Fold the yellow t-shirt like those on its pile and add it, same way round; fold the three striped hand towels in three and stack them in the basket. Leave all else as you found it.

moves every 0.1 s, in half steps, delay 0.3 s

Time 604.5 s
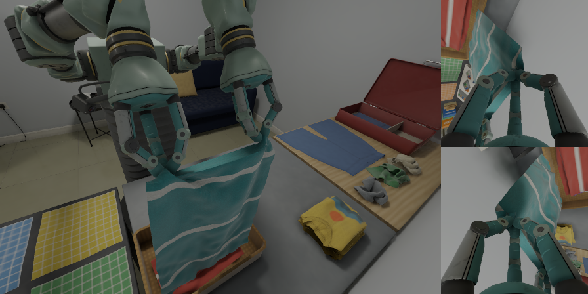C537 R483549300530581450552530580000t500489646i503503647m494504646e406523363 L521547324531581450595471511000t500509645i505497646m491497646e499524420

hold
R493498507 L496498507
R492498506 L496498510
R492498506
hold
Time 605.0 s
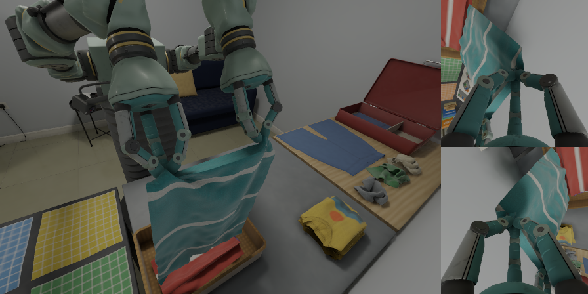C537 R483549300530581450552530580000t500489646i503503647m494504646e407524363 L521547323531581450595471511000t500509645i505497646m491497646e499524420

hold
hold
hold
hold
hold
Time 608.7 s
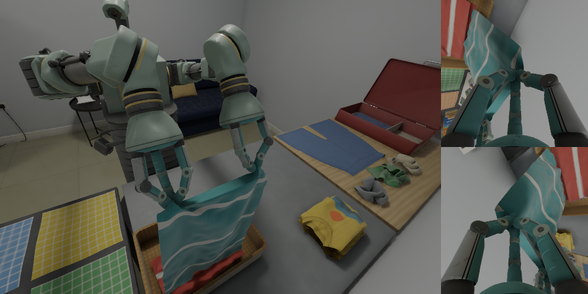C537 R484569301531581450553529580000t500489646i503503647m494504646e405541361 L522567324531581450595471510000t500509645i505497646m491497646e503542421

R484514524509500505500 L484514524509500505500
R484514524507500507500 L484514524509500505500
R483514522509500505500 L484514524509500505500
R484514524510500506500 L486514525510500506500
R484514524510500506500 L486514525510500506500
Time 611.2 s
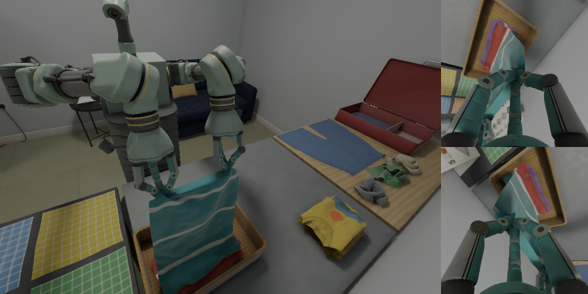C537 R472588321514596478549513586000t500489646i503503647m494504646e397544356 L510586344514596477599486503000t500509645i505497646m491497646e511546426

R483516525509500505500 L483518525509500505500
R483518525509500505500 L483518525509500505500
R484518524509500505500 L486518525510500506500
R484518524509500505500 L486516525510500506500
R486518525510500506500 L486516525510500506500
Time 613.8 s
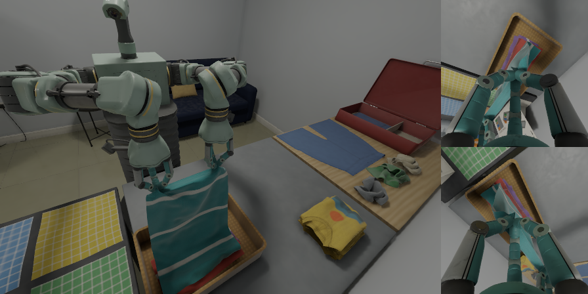C537 R465598332505600493548504588000t500489646i503503647m494504646e394548353 L504596355505600493600495502000t500509645i505497646m491497646e514549428

hold
R501506496497500497500 L503506497499498499500
R505514488494500498500 L506514490494498498500
R510522482491500495500 L510522482493498496500
R513526479491502495500 L513526479491500495500
R514526478491502495500 L514528478491500495500
R513526479491500495500 L513528479491500495500
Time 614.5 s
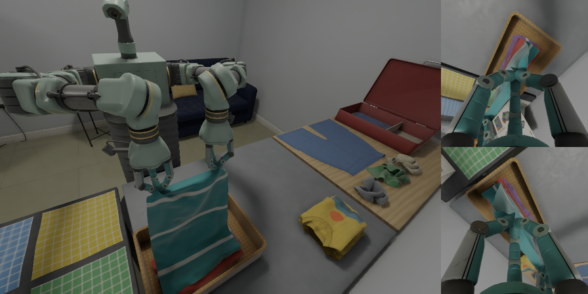C537 R466599331506599492548505588000t500489646i503503647m494504646e394549353 L504597354506599492600495503000t500509645i505497646m491497646e514550428

R511526478491500495500 L513528479491500495500
R511524478490500494500 L513526479491500495500
R513526479490500494500 L513526479490498494500
R513526479488500492500 L514528478488498492500
R514526478488500492500 L514528478487500494500
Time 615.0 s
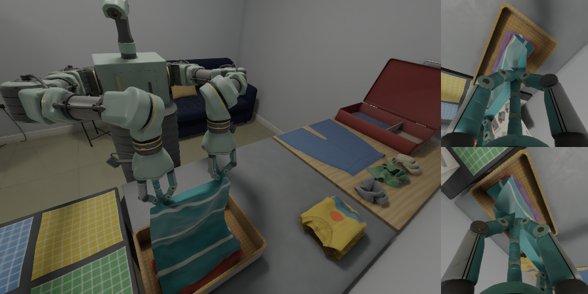C537 R469604326509599486548508587000t500489646i503503647m494504646e395553353 L507603349509599486600492503000t500509645i505497646m491497646e515555427

R514526478488500492500 L514528478487500494500
R513528477488500492500 L513528479487500494500
R513528477487500491500 L513526479488500492500
R511528478487500491500 L513526479488500492500
R511528478485500492500 L514526478487500491500
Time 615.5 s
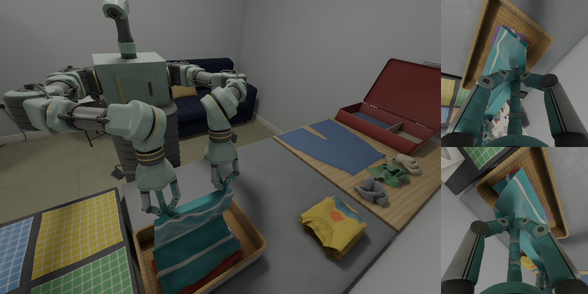C537 R472610321513597479549512586000t500489646i503503647m494504646e396557352 L510609344513597479599488504000t500509645i505497646m491497646e516559426

R511526478487500494500 L514526478487500491500
R511526478487500494500 L514528478487500491500
R513528479488500492500 L513528479488500492500
R513528479488500492500 L513528479488500492500
R513528479488500492500 L513528479490500494500
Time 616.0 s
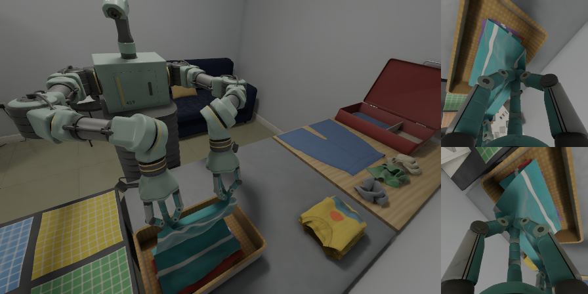C537 R475616316518594471549517585000t500489646i503503647m494504646e395562351 L513614339518594471598483505000t500509645i505497646m491497646e516564426

R511526478490500494500 L513526479490500494500
R512526481491500495500 L512526481491500495500
R512526481491500495500 L512526481491500495500
R512526481491500495500 L512526481491500495500
R512526481491500495500 L512526481491500495500
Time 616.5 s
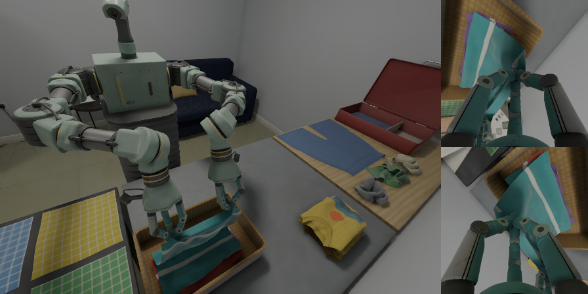C537 R478621311522591464550521584000t500489646i503503647m494504646e396567350 L516620335522591465598479507000t500509645i505497646m491497646e516570425

R512526481491500495500 L512526481491500495500
R512526481491500495500 L512526481491500495500
R512526481491500495500 L512526481491500495500
R512526481491500495500 L512526481491500495500
R510528480491500495500 L513526482491500495500
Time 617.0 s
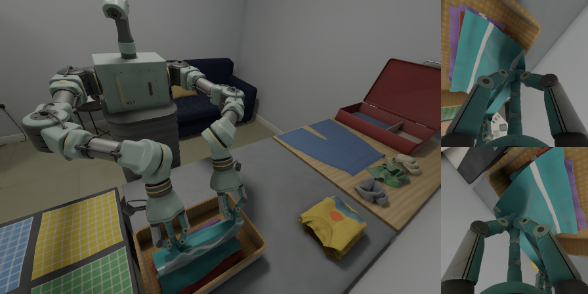C537 R480627307525588459551524583000t500489646i503503647m494504646e397572351 L519625330524588460597477508000t500509645i505497646m491497646e515574424

R509526481493500493500 L513526482491500495500
R509526481491500495500 L512526481491500495500
R510526482 L512526481491500495500
R512526481493500496500 L510528482491500495500
R510526482493500496500 L512526484
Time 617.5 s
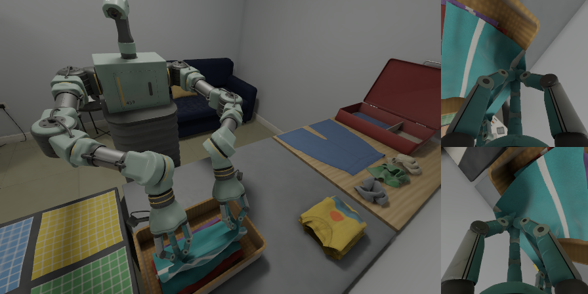C537 R483632302528585455552526581000t500489646i503503647m494504646e399577352 L521631326527585455596474509000t500509645i505497646m491497646e514579423

R506518487 L508518488496500496500
R502508494496500496500
hold
hold
hold
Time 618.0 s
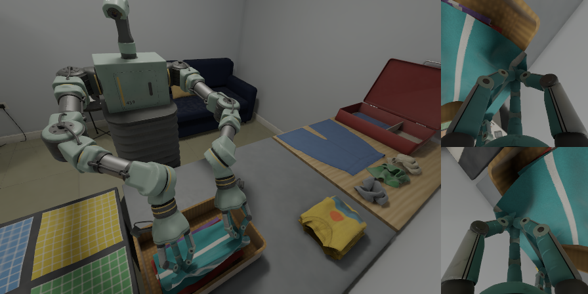C537 R485637299529582451552529580000t500489646i503503647m494504646e402581353 L524636322529583452596472510000t500509645i505497646m491497647e512584422

hold
R495496509504500504500 L494496510503500503500
R490496515510500506500 L490496518509500505500
R486496522515500510500 L486496525513500509500
R485496526516500512500 L483496528516500509500
R485496526516500512500 L483498528516498509500
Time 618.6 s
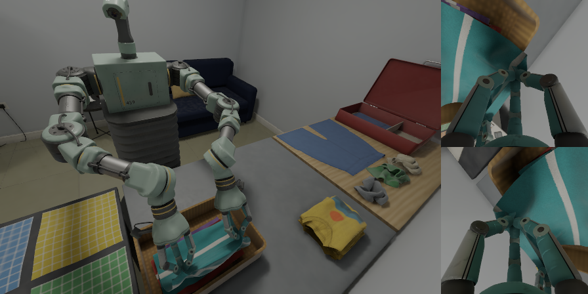C537 R485638298530582451553529580000t500489646i503503647m494504646e402582353 L524636322530582451595472510000t500509645i505497646m491497647e511584422

R485498526516500512500 L483500528516500509500
R484500524516500509500 L485504526516500509500
R484504524515500508500 L485506526513500509500
R484508524515500508500 L486510525513500509500
R484510524512500508500 L484510524512500508500
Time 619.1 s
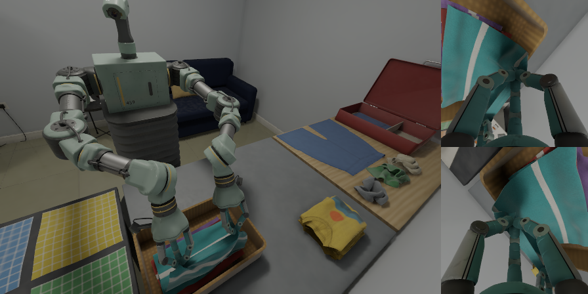C537 R483638303524588460551524583000t500489646i503503647m494504646e403580354 L521636326525588460597476508000t500509645i505497646m491497646e511582421

R484510524512500508500 L486512525512500508500
R486510522512500508500 L484512524512500508500
R486510522512500508500 L484512524512500508500
R486510522512500508500 L484512524512500508500
R484512524512500508500 L484512524513500506500
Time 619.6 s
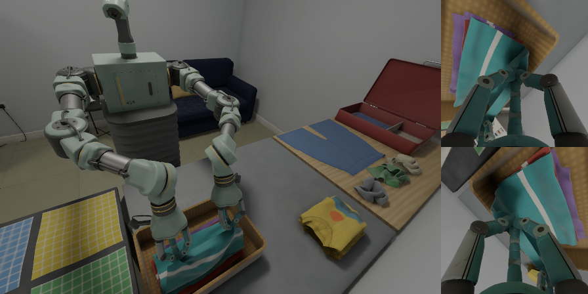C537 R481640307520593468550519585000t500489646i503503647m494504646e404579354 L519639331520592468598481506000t500509645i505497646m491497646e511581421

R484512524512500508500 L486512525513500506500
R484514524512500508500 L486514525513500506500
R486516522512500508500 L487516523510500506500
R486518522510500506500 L487520523510500506500
R486520519510500506500 L486522522510500506500
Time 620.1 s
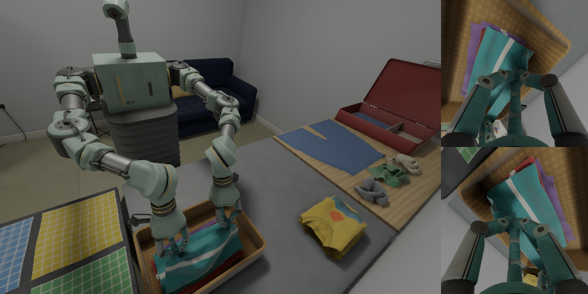C537 R478642311515596476549514586000t500489646i503503647m494504646e405579355 L516642335515596475599486505000t500509645i505497646m491497646e511582421

R486520519509500505500 L487522523510500506500
R484520521510500506500 L486522522510500506500
R486520522510500506500 L486522522510500506500
R486520522510500506500 L486522522510500506500
R488520519509500505500 L487522521509500505500
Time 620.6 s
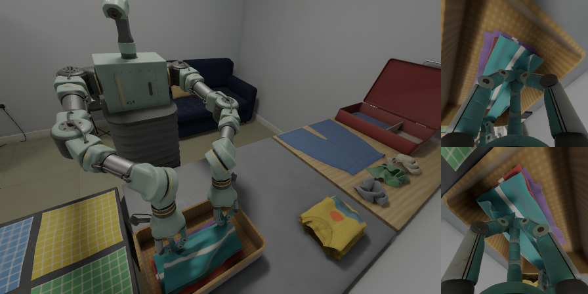C537 R476646314510598483548510587000t500489646i503503647m494504646e406581356 L514646339511598482599489504000t500509645i505497646m491497646e510583420

R488522516509500505500 L490522518509500505500
R491522513507500504500 L492522515507500504500
R491522513507500504500 L494522513507500504500
R492522512506500505500 L494522513507500504500
R491522513506500505500 L492522512507500504500
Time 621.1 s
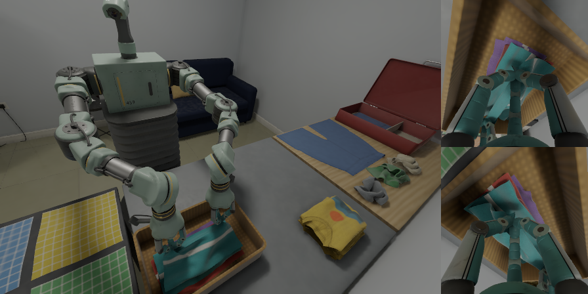C537 R474651318507599489548507588000t500489646i503503647m494504646e407583357 L511651342507599488600493503000t500509645i505497646m491497646e509585420

L494516510
hold
R495500506
hold
hold
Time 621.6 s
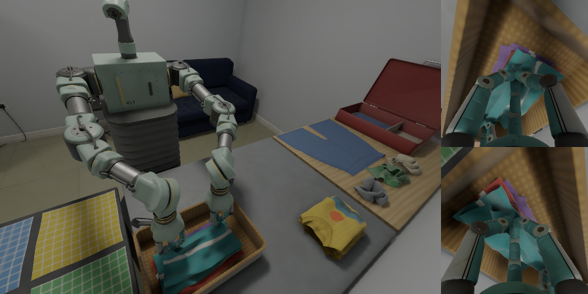C537 R473656319503600493547504588000t500489646i503503647m494504646e410586359 L510656344504600493600496503000t500509645i505497646m491497646e507587419

hold
hold
R495496503
hold
hold
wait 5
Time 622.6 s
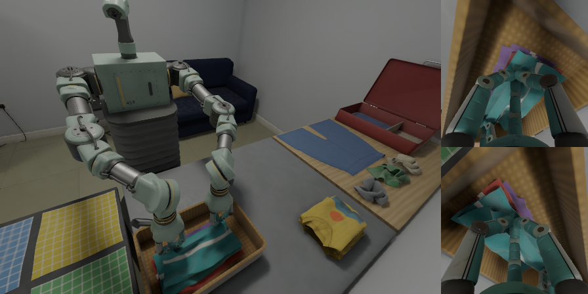C537 R473656320503600494547504588000t500489646i503503647m494504646e410586359 L510656344504600493600496503000t500509645i505497646m491497646e507588419

R495498506 L499500504501500501500
R493502507503502500500 L498502506
R491504508 L496506507503500503500
R491506508 L496506507
R492506509501500501500 L496508507
R492506509501500501500 L496508507501498501500
R492508509 L495508509503500503500
R492508509503500500500 L495506509
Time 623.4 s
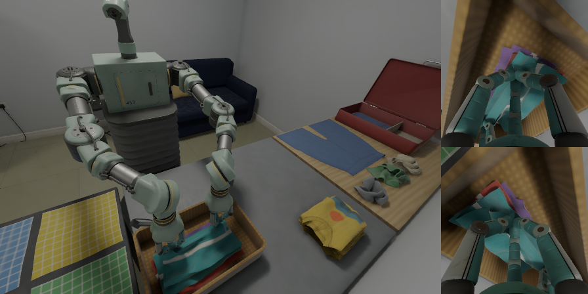C537 R472657320503600495548503588000t500489646i503503647m494504646e410586359 L510657345503600495600497503000t500509645i505497646m491497646e507588419

R491508508503500500500 L495506509503500503500
R491506508504500501500 L496506507
R492506506 L496508507503500500500
R495506506 L498508506503500500500
R496508504501500501500 L498510506
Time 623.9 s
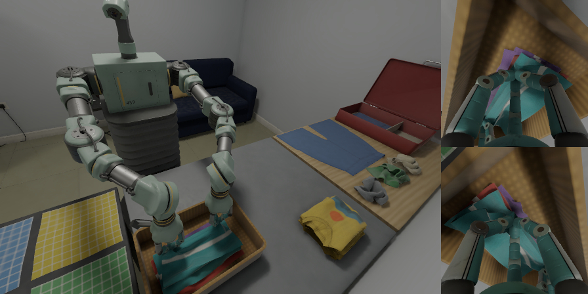C537 R472659321503600496548502588000t500489646i503503647m494504646e409587359 L510659346502600496600498503000t500509645i505497646m491497646e506589418

R496508504501500501500 L499510504503500503500
R496508504 L499510504
R495508506501500501500 L499508504
R495506506501500501500 L497508503501500501500
R493506505 L497508503
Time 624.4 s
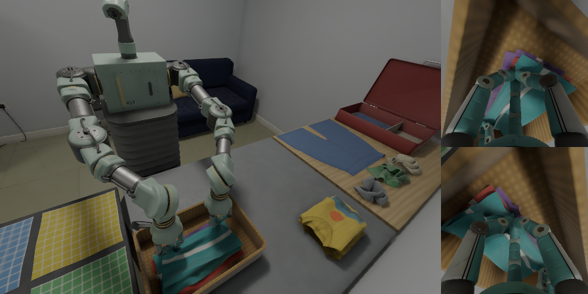C537 R471661321502600498548501588000t500489646i503503647m494504646e411589360 L509661346501600498600499503000t500509645i505497646m491497646e504590418

R495506503501500501500 L497508503503500500500
R493508505501500501500 L498508506503500500500
hold
hold
hold
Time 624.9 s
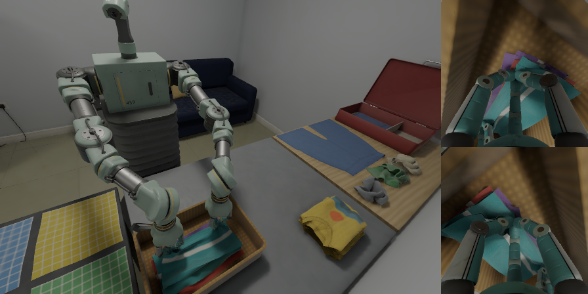C537 R471663321501600500548500588000t500489646i503503647m494504646e414590362 L509664346500600499600500503000t500509645i505497646m491497646e502591416

L498498506
hold
R495496506
hold
hold
hold
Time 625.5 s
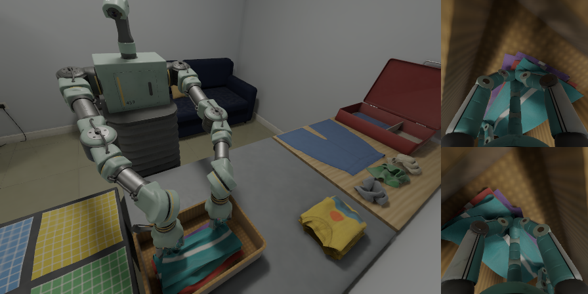C537 R471664321500600500548500588000t500489646i503503647m494504646e416590364 L509665346500600500600500503000t500509645i505497646m491497646e500592415

hold
hold
L496496507
R492494509 L498494509
hold
R491494508
